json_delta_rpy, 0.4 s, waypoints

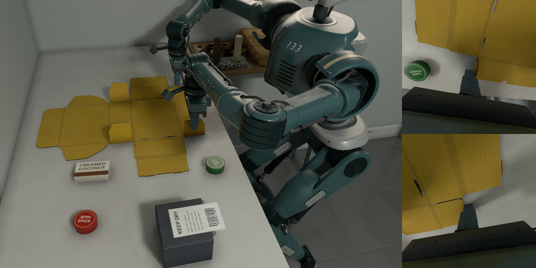R 394 -273 12, 0 -1 -100, -2 -100 1, 0. L 399 62 62, 0 -7 -100, -3 -100 7, 0. Base. Camera 585 905 718, -19 -76 -62, -98 22 3

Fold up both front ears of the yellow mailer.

{"right": {"position": {"x": 0.1, "y": 2.5, "z": -1.9}, "rotation": {"roll": 0.3, "pitch": 0.1, "yaw": 0.1}}, "left": {"position": {"x": -0.7, "y": -50.3, "z": -27.0}, "rotation": {"roll": -12.6, "pitch": 0.2, "yaw": 0.0}}}
